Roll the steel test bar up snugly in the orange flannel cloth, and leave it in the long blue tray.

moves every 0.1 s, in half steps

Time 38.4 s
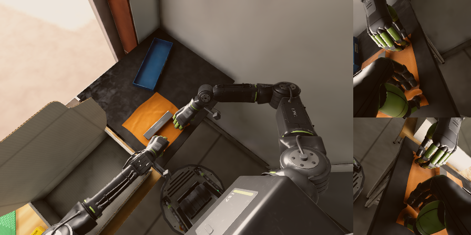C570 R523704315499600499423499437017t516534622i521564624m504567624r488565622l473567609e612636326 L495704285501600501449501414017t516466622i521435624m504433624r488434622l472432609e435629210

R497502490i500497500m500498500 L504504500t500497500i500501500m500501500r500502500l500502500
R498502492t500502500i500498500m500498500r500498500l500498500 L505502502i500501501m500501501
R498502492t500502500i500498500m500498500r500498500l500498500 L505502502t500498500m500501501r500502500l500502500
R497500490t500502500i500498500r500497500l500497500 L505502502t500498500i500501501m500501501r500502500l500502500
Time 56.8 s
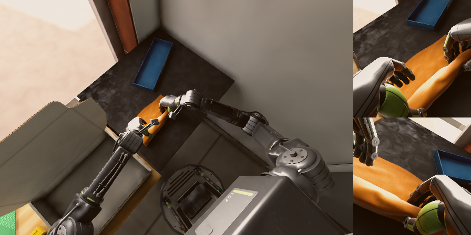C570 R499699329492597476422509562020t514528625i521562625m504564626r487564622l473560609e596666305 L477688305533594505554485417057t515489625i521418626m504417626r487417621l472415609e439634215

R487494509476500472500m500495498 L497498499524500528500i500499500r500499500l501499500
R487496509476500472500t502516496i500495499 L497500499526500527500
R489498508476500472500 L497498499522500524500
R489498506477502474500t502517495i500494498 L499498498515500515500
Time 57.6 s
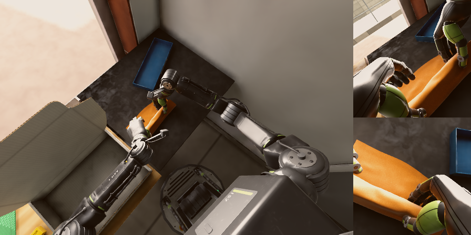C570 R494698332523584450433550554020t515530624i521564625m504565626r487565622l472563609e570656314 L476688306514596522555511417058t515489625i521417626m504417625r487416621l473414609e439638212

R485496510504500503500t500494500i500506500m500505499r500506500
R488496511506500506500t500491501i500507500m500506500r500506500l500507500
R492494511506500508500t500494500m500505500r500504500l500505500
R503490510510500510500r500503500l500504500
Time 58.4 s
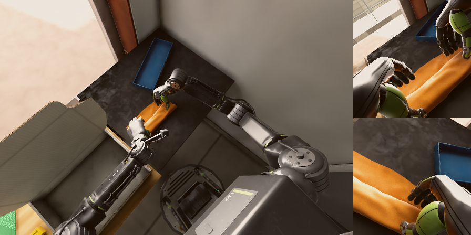C570 R495695338509592462426531559042t515518624i521575625m504575625r487576622l472578609e577657314 L476688306514596522555511417058t515489625i521417626m504417625r487416621l473414609e439638212

R522484511513500516500t500497500i500503500m500502500r500503500l500503500
R522486511512500514500t500498500m500502500
R519486510511500512500
R512490505506500508500
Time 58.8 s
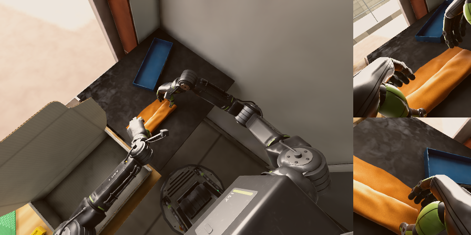C570 R499693341499595470423519561046t515516624i521577625m504577625r487578622l472580609e587659314 L476688306514596522555511417058t515489625i521417626m504417625r487416621l473414609e439638212

hold
hold
hold
R515496499507500510500t501504500i500498500m500499500r500498500l500499500 L509502509498500501500t500501500i500499500m500499500r500499500l500499500
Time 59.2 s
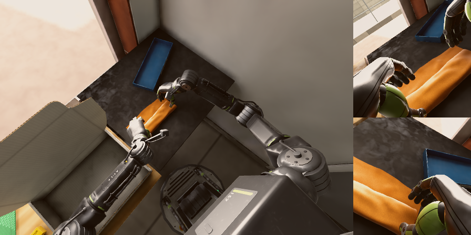C570 R499692342498596471423517561046t515516624i521577625m504577625r487578622l472580609e588660314 L476689306514596522555511417058t515489625i521417626m504417625r487416621l473414609e439638212

R531494499514500518500t501509499i500496499m500498499r500497500l500497500 L519506524495498503500t500502500i500498500m500498500r500498500l500498500
R539494497518500522500t500503500i500498500m500499500 L530512534492498506500m500498500
R536494495519500524500t500506499i500496500m500497500r500498500 L532520539492500506500t500502500i500498500m500498500
R528496492518500525500t500499500i499500500m500500501 L527526533490500507500
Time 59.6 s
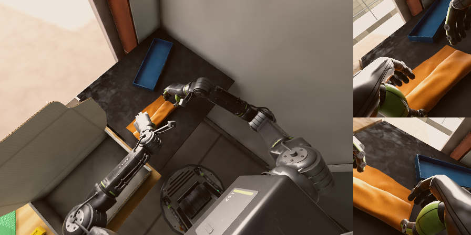C570 R506691342481597484422495562036t515523624i521573625m504575625r487575622l472577609e602663309 L482693314510598516555508417062t515491625i521415626m504415625r487414621l473412609e445640221

R521498489520500525500t500505500i500497500m500499500l500499500e561508470 L519528524490498507500e531502545
R516498487520498525500t500497501i500501500m500499500e555508466 L513528516490498507500
R512500484519498524500e547510461 L511528512490500507500r500499500
R509502484518500525500i500501500 L510526510492500506500
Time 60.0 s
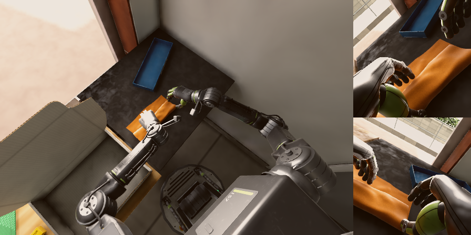C570 R509691340463593497425472559038t515522625i521574625m504574625r487575622l472576609e615665301 L484699318505600508555504417063t515492625i521414626m504414625r487414621l473412609e452640230

R508504482519500526500r500499500 L508522507493500504500t500497500i500504500m500505500r500505500l500503500
R506504481520500525500 L504510503
R504504482519500524500 L498502501497500499500t500491500i500509500m500510500r500510500l500509500
R501502486515500519500 L497500499498500496500t500491500i500505500m500505500r500505500l500508500
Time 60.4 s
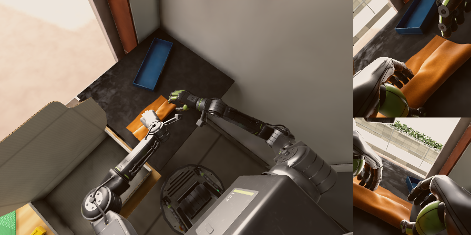C570 R510692337446584509432450554038t515521625i521574625m504574625r487574622l472576609e621668291 L485702319504600505555502417050t515486625i521421626m504422626r487422622l473419610e455641233

R501502488510500515500 L498498501t500497500i500505500m500505500r500505500l500503499
R501502493 L499498498499500498500t500497500i500505500l500502499
Lt501491498i500506499m500504499r500506500l500505500
R501498497 Lt501480496i499511498m500506499l500506500
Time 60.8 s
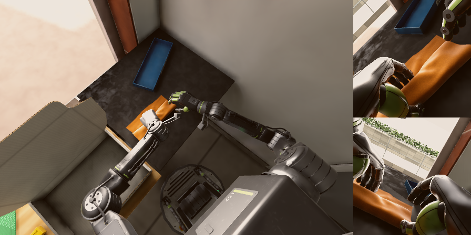C570 R509693336442581512435445552038t515521625i521574625m504574625r487574622l472576609e623669287 L485702319506600504555500417038t515478624i521424625m504426625r487427622l473425609e455641233

L501498497t502473493i499517497m500509498r500506500l500506500
Lt502473492i499518496m500509498l500504500
Lt502473491i500519496m500510498r500503500l500503500
Lt502472491i500520496r500503500l500502500
Ll500502500
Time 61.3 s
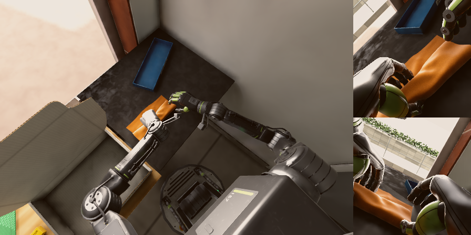C570 R510693336442581512435445553038t515521625i521574625m504574625r487574622l472576609e623669287 L485702319506600504555500417035t516476624i521424625m503427625r487431622l473430609e455641233

Lt502471490i500521495m501511497r501504500l500502500
Lm501512497l500502500
Ll500502500
Li499521495r500504499
R500498496 L501498497499500498500t502470490
R497500490502500499500 L501498497494502492500
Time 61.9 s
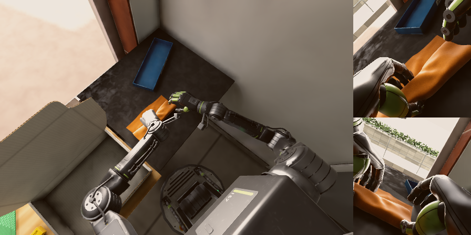C570 R510693336442581512435445553038t515521625i521574625m504574625r487574622l472576609e623669287 L485702319506600504555500417035t516476624i521425626m504428626r487432622l472433609e455641233

R492502486 L503496496488502486500t502469489i500521495l500501500
R490506481502500499500 L502494495482502478500m500512497r500504499
R487508475 L502494495479502473500i500521495
R485508472502502499500 L501492497476502472500t501471491i499519496m500511497r501505498
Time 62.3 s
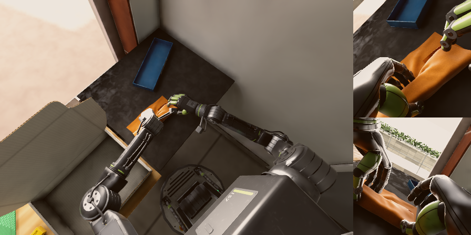C570 R507694333443581513434445552038t515521625i521574625m504574625r487574622l472576609e621672283 L485702319521597491553481417035t517477624i521426626m504429626r487432622l472434609e454639234

R485510472 L501490497476504472500t502468489i499521495m501512497r501506498
R483512477502502499500 L501490497476504472500l500501500
R481512481 L501492497476502472500i500521495m501512497r500504499
R479514486502500499500 L499492498477502474500
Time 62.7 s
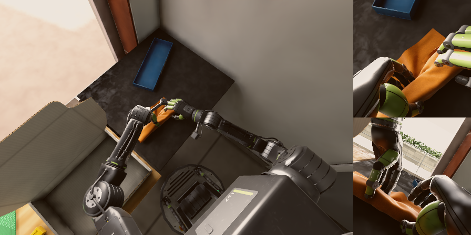C570 R504697328443581514435445552038t515521625i521574625m504574625r487574622l472576609e616676277 L486700318540588474544456422035t517477625i521426626m504429626r487433622l472435609e457638238

R477514492t500501500r500498500l500498500 L499492498479502477500i500521495
R480510501t500506499i500498500m500499500r500495500l500494500 L501494497488502486500
R483504507t500505500i500496500m500495500l500495500 L503494496t501467488m500513496r501504499
R488500507i500496500 L503494496499500498500l500501500
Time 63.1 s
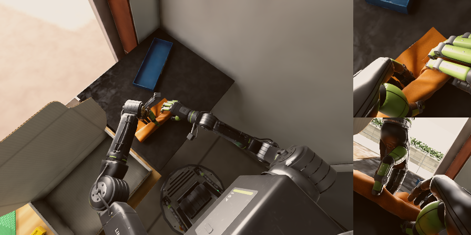C570 R499700328444581515434445552036t515522624i521572625m504572625r487570622l472571609e612677277 L486699318549580465538445426034t519477625i521426626m504429626r487433622l472435609e460637241

R491498505t500504499i500499500m500499500r500498500l500498500 Li500522494
Rt501514497i500495499m500498499r500497500l500497500
Rt501517496i500493499m500497499r500497500l500497500 Lr500504499
Rt501517496
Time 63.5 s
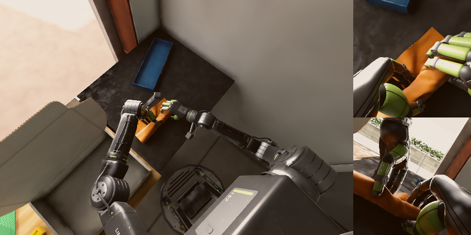C570 R499701329444582515434446552026t515526624i521566625m504568625r487566622l472569609e611677278 L486699318549580465539444426034t520476624i521425626m504430626r488434621l472436609e461637241

Rt501518495i500494498m500497499r500498500l500498500
R499494498t503524492i499491497m500495498r500497500l500498500 Lt498468489
Rt503527491i499489497m500495499
R499494498t504529490i499488497m500495499
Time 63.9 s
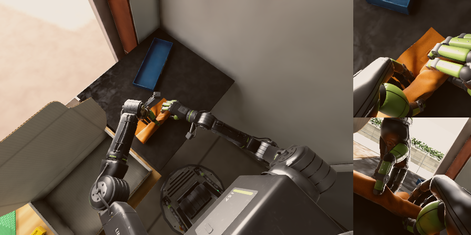C570 R499701329444581515434445552022t514528624i521565624m504566624r487566622l472566609e611677278 L486699318549580465539444426034t521476624i521425626m504430626r487435621l472436609e461637241

Rt504530489m500494499l500498500
R499496498t504530488i500486496m500493498r500495499l500497500
Rt504531488m500492498
Rt504530489
Rr501494498
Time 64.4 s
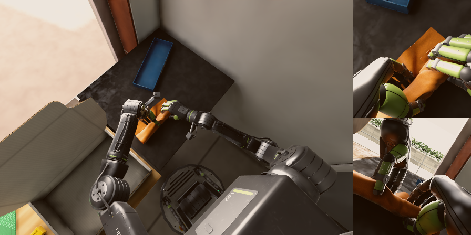C570 R499701329443581515435445552021t514528624i521564625m504565625r487565622l472563609e611677278 L486699318549580465538444427034t521475624i521424626m504430626r487435621l472436609e461637241

Rt504529489l500499500
R499496498t503528490i499488496
Rt503527491i499489497m500494498r501496499
Rt503526491
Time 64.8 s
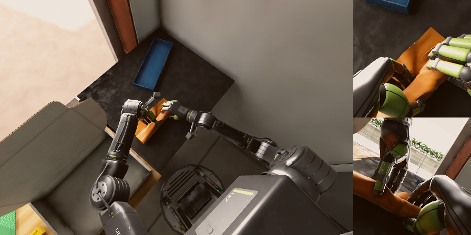C570 R499701329443581515434445552021t514528624i521564625m504564624r488565622l472562609e611677278 L486699318549580465538444427034t521475624i521424626m504430626r487435621l472436609e461637241

L501496497t498469490i500521495
Rt503525492i500490497l500499500 L499494498499502498500t497474492m501511497r500502499l500499500
Rt503524492m501495499 L499492498t495488497i500512498m500504498r500497500l500494500
R497496499 L499492498t494504500i500501499m500496499r500489500l500488500
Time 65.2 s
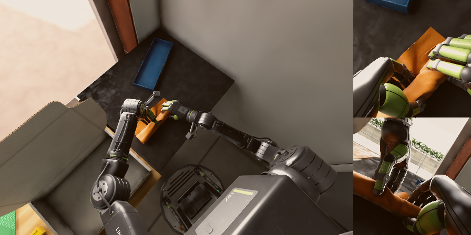C570 R499701329443581515434445552021t515528624i521564625m504564625r488565622l472562609e611677278 L486699318550579464538443427035t521476624i521423626m504428626r487433621l472432609e461636242

R496496500t503523493 L497490499502500499500t494503500i500504499m500499499r500493500l500491500
R493494504494500492500 L491486500501500497500t494510500i501500499m501494499r500490500l500490500
R488490507487500484500i499491497 L482484500503498496500t498506500i501503499m501496499r500496500l500496500
R487488509482502478500 L473480492509490500500t500506500i500499500m500494500r500494500l500494500e466492479
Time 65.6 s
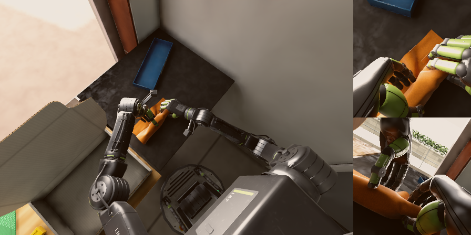C570 R497700330450586510430454555020t515529624i521563625m504564625r488565622l472561609e608677281 L484696319552579466538444427046t514484625i521424625m504423625r487423621l472422609e461635242

R487488509477502474500t502522493 L464476479516484505500i500498500m500497500r500497500
R488490507476500472500t502521494i500491498 L461472466523484508500t501504500i500495500m500496500r500496500l500495500
R488490507476500472500t501502500i500502501m499500500r500499499l501501500 L466472462524490510500t500503500i500497500m500498500
R490490507476500472500t501509498i500498499m500498499r500498499l501500500 L470474461526492511500t500503500i500497500m500498500r500497500l501497500
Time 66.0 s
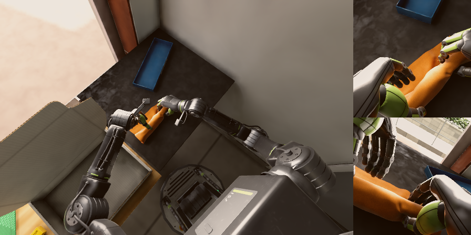C570 R495699332470595493423480561022t514528625i521565626m504565625r488565622l473562609e599675291 L476691313548586485549459423054t515487625i521419625m504419625r487419621l472416609e447635228

R490492507476500472500t502516496i500494498m500496499r500497499l500499500 L473476467528494514500t500502500m500498500
R490494507478500471500t502517495i500492498r500498499 L481482476528496519500
R487494509478502471500t502519494i500492498m500495498 L493492490526500523500t500501500i500499500r500499500
R487494509476502472500m500495498 L496498497523500526500
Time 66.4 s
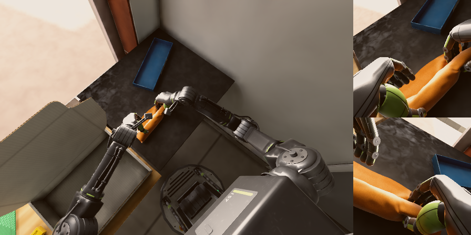C570 R493699333491597476422508562020t514529625i521564625m504565625r488565622l472561609e587670301 L472688310534594504555484418057t515489625i521418625m504417625r487417621l473415609e441636216

R487494509477500474500t502518495 L497500499523500526500t500501500i500499500l500499500
R489494508477500474500t502517495i500494498r500498500 L497498499525500525500
R489496508476500472500 L499496498525500525500
R489496508479500473500t501503499i500501500m500499500l500502500 L501498497517500518500
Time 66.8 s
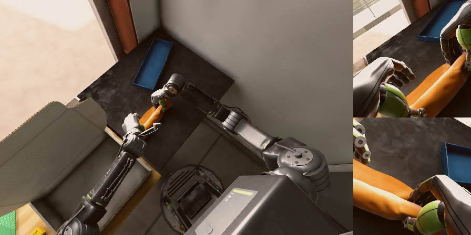C570 R491699335511591459427535558020t514529625i521564625m504565625r488565622l472561609e573663307 L471688311515597521556509417058t515489625i521417625m504417625r487417621l473414609e441640212

R489496508480500475500t502507499i500499500r500494500l500501500 Le500500500
R487498509483500482500t501505499i500499500r500495500l500501500
R485498510489500488500t501501499i500501500m500501499r500499499l500504500 L499496498
R485496510t501496499i500504500m500504499r500505499l500509500 L501498497
